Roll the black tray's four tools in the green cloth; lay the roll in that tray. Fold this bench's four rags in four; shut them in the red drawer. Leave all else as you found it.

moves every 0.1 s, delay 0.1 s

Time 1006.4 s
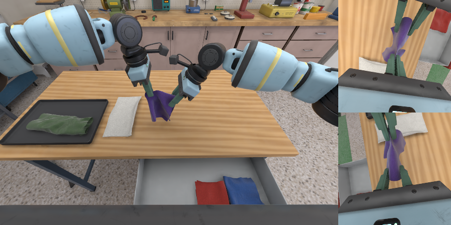C548 R501589340445584500501500600028e596545297 L484581344520598500500500400003e412528298 E500549

R500500500500500500490
hold
hold
R500500500500500500494
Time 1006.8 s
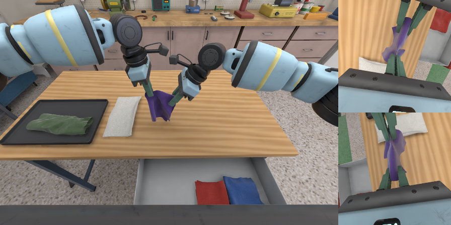C548 R501589340445584500501500600018e596545297 L484581344520598500500500400003e412528298 E500549

hold
hold
hold
R500500500500500500494
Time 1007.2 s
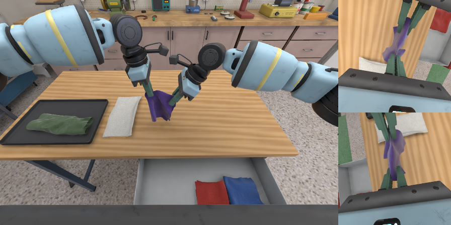C548 R501589340445584500501500600013e596545297 L484581344520598500500500400003e412528298 E500549

R500500500500500500494
hold
hold
hold
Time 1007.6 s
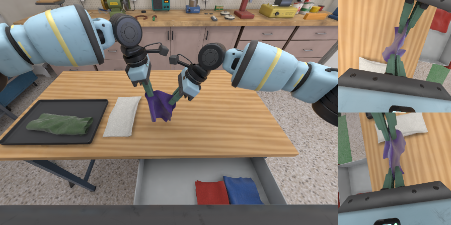C548 R501589340445584500501500600005e596545297 L484581344520598500500500400003e412528298 E500549

hold
hold
hold
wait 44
R502499496500500498500 L500501495
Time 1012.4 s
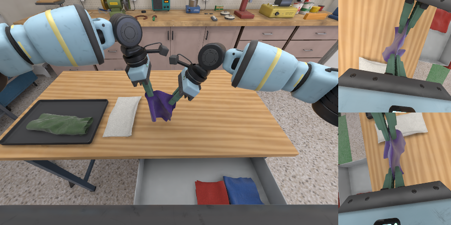C548 R501589340445584500501500600005e596545297 L484581344520598500500500400003e412528298 E500549

R503497491500500496500 L501502489
R505496486500500494500 L502502482
R506496482500500492500e502484499 L502502478
R506497480500500492500e503483498 L503503476499500500500
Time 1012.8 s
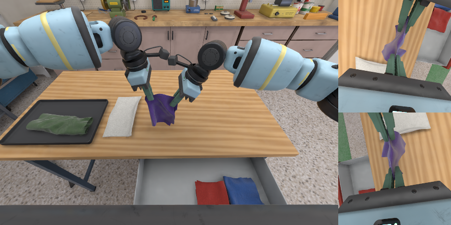C548 R504588333454589500501500600005e597541296 L485582336520598500500500400003e408528296 E500549

R506497479500499491500 L503503474
R506499478500499491500 L504503474e493495496
R505500477500500492500 L504504474
R505500475500500492500 L504504474
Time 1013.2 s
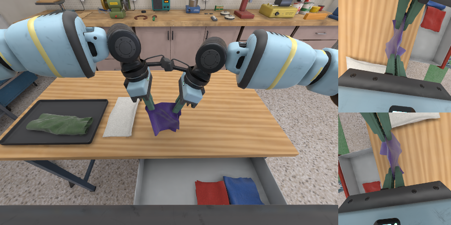C548 R506588325464593500500500600005e598535296 L486583326520598500500500400003e405526295 E500549

R505499473500500491500 L504504473
R505501472499500491500 L505505472
R505501472499500493500e498489499 L505505472
R504500472500500495500e501490497 L505506473e499496500
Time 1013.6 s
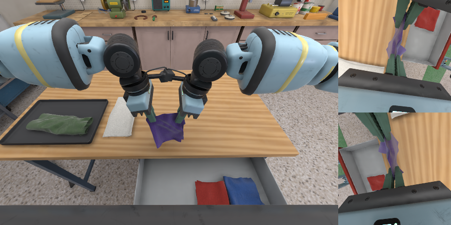C548 R508588313476597500500500600005e597531295 L488585314520598500500500400003e403526294 E500549

R504500474e504493497 L504506474e500494498
R504503474e506497497 L504506474e501498499
R504505473 L504507473e503501501
R504506474 L505508473e502499501
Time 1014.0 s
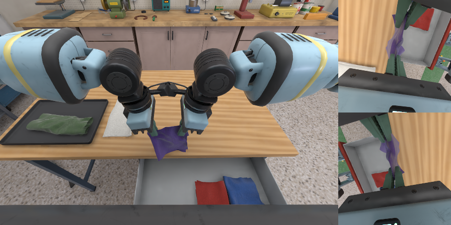C548 R510589300478597500500500600005e599529294 L490589301520598500500500400003e403525294 E500549

R504508475 L504508474e504499501
R503509476 L504507476
R503509478 L503508478
R503508483 L502507483
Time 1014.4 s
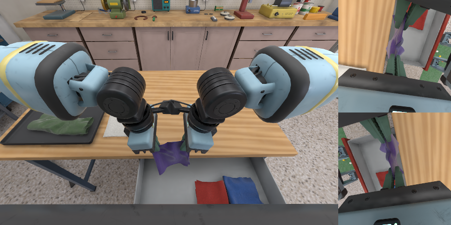C548 R512593291478597500500500600005e601530294 L492593293520598500500500400003e405526295 E500549

R502505489 L502504488
R501503494 L501502493
R500501498
hold
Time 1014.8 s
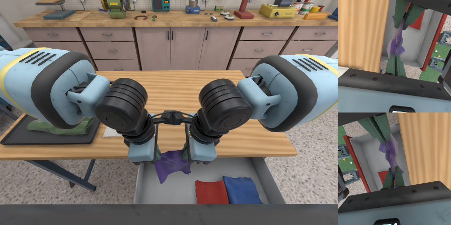C548 R512595288478597500500500600005e601531293 L492594290520598500500500400003e406526295 E500549

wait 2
B500498500
B500491500
B500482500
B500475500
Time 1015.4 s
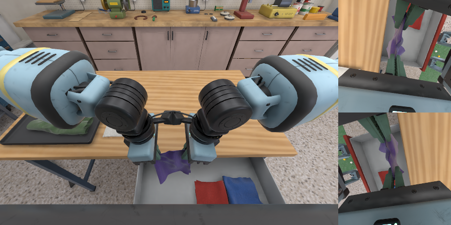C548 R513595288478598500500500600005e602531293 L493594290520598500500500400003e407526295 E500549

B500472500
B499474500
B499478500
B500486500
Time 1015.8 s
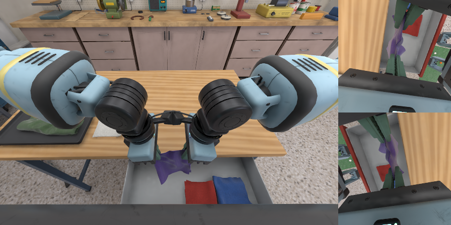C548 R512595288478597500500500600005e602531293 L492594290520598500500500400003e406526295 E500549

hold
hold
hold
hold
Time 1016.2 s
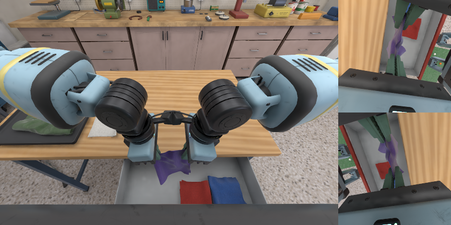C548 R512595288478597500500500600005e601531293 L492594290520598500500500400003e406526295 E500549

hold
hold
hold
hold
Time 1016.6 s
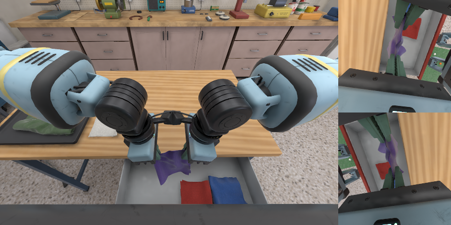C548 R512595288478597500500500600005e601531294 L492594290520598500500500400003e406526295 E500549

hold
R500504499 L500504499
R500509499 L499509499
R499514498 L499513498
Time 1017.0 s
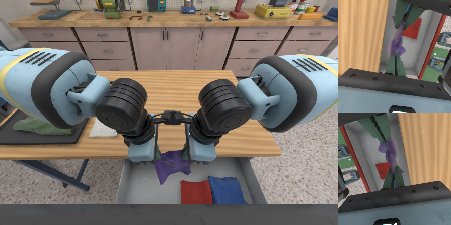C548 R512596288478597500500500600005e601532294 L492595289520598500500500400003e406527295 E500549

R498517498501500500500 L498516498501500500500
R498519498 L498519498
R499520499502500500500 L498520499502500500500
R499522499502501499500 L499521499
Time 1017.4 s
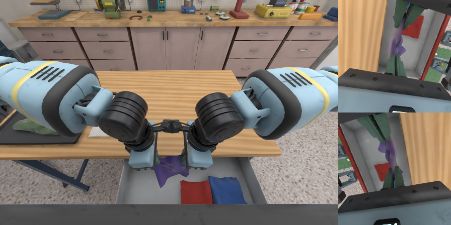C548 R512603287478597501500499600005e599537295 L492602289520598501500501400003e406532296 E500549

R499522499502501499500 L499522499502500500500
R499521500502500500500 L499521499502500500500e502510503
R500520501503500500500e497509502 L499520500503500500500e503509502
R500519502505501500500 L500518502505499500500e503510502
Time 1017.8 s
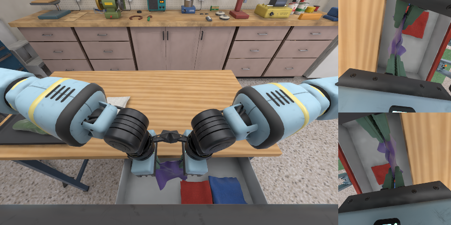C548 R511612287478598504500496600005e597542296 L491611288520598504500504400003e407536297 E500549

R500517505509501500500 L500517504508499499500e504509502
R500518508513501500500 L499518508512499500500
R501517511516502500500 L500517511516499500500
R500515512517502500500 L500515512517498500500
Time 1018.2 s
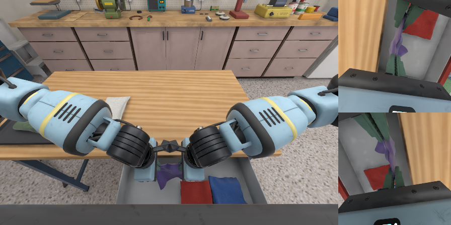C548 R511621290478595522503478598005e595547297 L491620292520596522502522402003e410541299 E500549

R500515511517502500500 L500515510516498500500
R500514508513502500500 L501514508513499499500
R500514505509501500500 L501515505510499499500
R500515503506500500500 L500515503507499500500
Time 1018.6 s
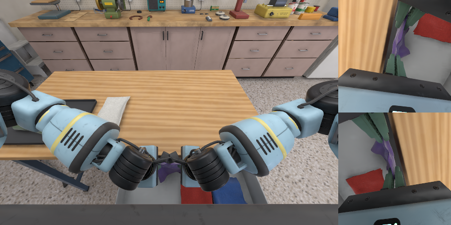C548 R511627293479590539505461592005e591554298 L491626295520590539504539408003e414549300 E500549

R500516501505500500500 L500516501504499500500e507512501
R500516499504500500500 L500515500503500500500
R500514499 L500514499503500500500
R501511499502501500500 L500511499
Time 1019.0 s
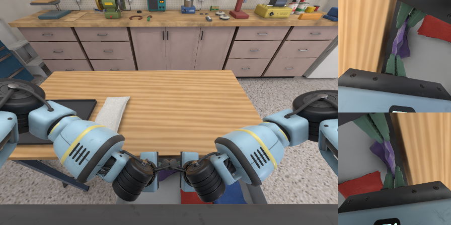C548 R511634293479587545505455589005e590560297 L491632296519587545504545411003e416555300 E500549

R501508499e496504500 L500508499
R500505500e497501501
L500501500
hold
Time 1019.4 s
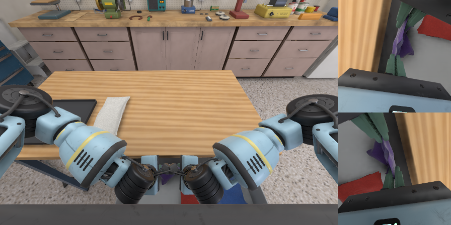C548 R511637293479586546506454589005e589562297 L491635295519587546505546411003e417556300 E500549

hold
hold
hold
R500500497 L500500497
R500499493 L500500494
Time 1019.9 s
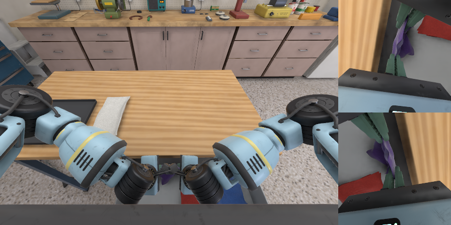C548 R511636293479586546506454589005e589562297 L491635295519587546505546411003e417556300 E500549

R500499490499499500500 L500499491
R500499489 L500499488499500500500
R500500487499500500500 L500500487
R500500486498500500500 L500500486499500500500
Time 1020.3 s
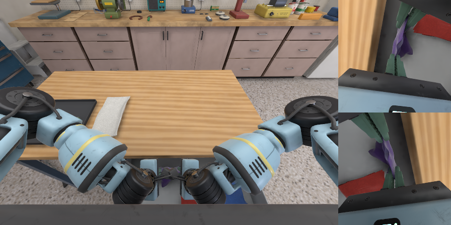C548 R511636287479587544505456590005e588563297 L491635289519587545505545411003e418558300 E500549

R500500487 L500500487499500500500
R500500487499500500500 L500500487498500500500e506501501
R500501487498500500500 L500501487e506502501
R500502487497500499500 L500502487498501501500
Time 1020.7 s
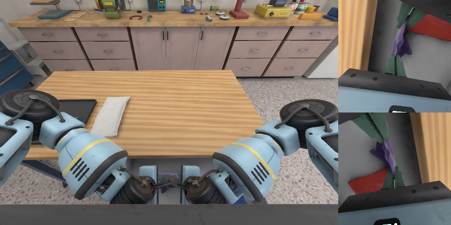C548 R511636283479588542505458590005e587566297 L491635285520588543505543410003e420560300 E500549

R499504486497499500500 L500504486497501501500
R499505486498499500500 L500505486497500500500
R500505487498500500500e495505500 L500504487498500500500
R500505488497500500500 L500504488498500500500
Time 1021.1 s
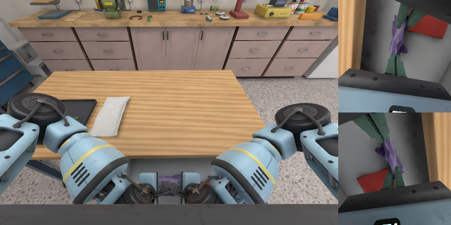C548 R511638276479590539504461592005e585569297 L491637278519590539503539408003e421563300 E500549

R500504491 L500504490498500500500
R500503493 L500503493498500500500
R500502496499500500500
L500501499
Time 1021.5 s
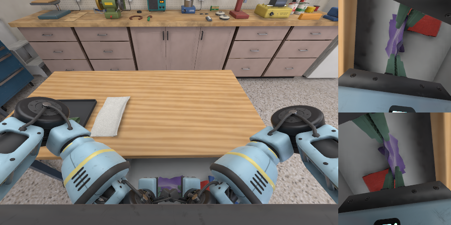C548 R511639274479591537504463593005e584570296 L491638276519591537504537407003e422565299 E500549

hold
hold
hold
R500503499499500500500 L500503498499500500500
R501506497498500500500 L500506497498500500500
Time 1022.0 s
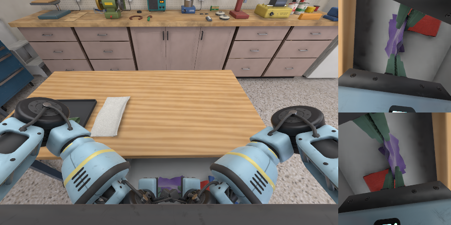C548 R511640273479591535504465593005e584570296 L491639275519591536503536407003e422565299 E500549

R501509496497500500500 L500509495497501500500
R500510495497500500500 L500510494496501500500
R500510493496499500500 L500510493495500499500
R500509492495499500500 L499509492495500500500
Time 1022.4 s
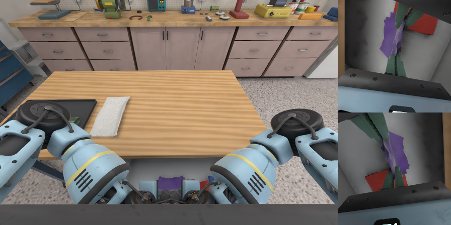C548 R511644271478593530503470595005e585573295 L491643272520593531503530405003e421568298 E500549

R500507491494500500500 L500507490494501500500
R500506489494500500500 L500506488493501500500e500500500
R500505487493499500500 L500506488493501500500
R500504487492499500500 L500505487492501500500
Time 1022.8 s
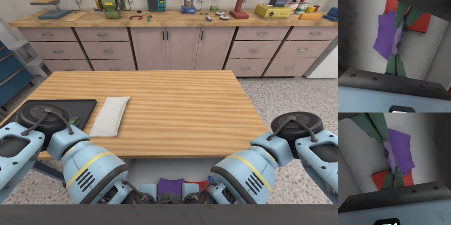C548 R511647266478595521503479598005e586574294 L491646267520596521502521402003e420569298 E500549

R500503489493499500500e500498500 L500504489493500500500
R500503491495499500500 L500503491495500500500
hold
hold
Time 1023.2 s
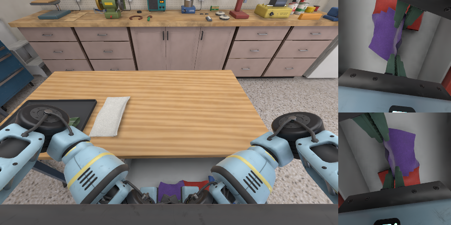C548 R511648263478596515502485599005e586574294 L491647264520597515502515401003e420570297 E500549

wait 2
R500502498499500500500 L500502498499500500500
R500503497498500500500 L500504497497501500500
R500505495496500500500 L500506495496501500500
R500506494495500500500 L500507495496500500500
